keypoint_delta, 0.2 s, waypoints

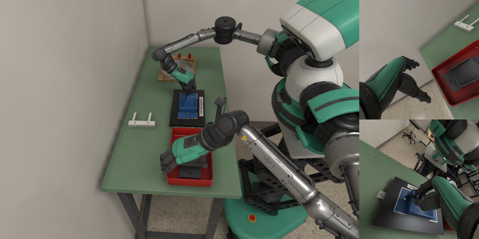R 30 614 810, 11 99 -1, 97 -11 -23, 0, tips 16 38 124, 25 53 126, 5 53 125, -10 43 56, -22 42 51. L 8 527 344, 0 100 0, 100 0 -8, 96, tips 15 10 124, 21 -102 125, 4 -104 125, -12 -104 121, -28 -102 104. Base. Camera 695, -1 71 71, 100 2 0

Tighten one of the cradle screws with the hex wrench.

R499502498498501501498501502t503516494i498491497m500492496r500500500l500500501 L500500500t500501500i500499500m500501500r500500500l500498500 B500500500
